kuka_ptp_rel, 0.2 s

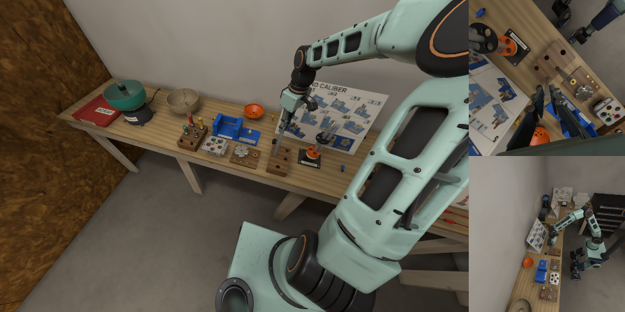R joints 14 31 35 96 -20 59 -33, 524 107 186, 0 1 -100, -87 49 0, 14. Torso joints 353. Base. Camera -12 158 678, 54 18 -82, 32 -95 0

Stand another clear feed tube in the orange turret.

PTP_REL {A1 0.51, A2 -1.71, A3 0.69, A4 -1.31, A5 1.24, A6 2.70, A7 -0.91}
GRIP(0.0)
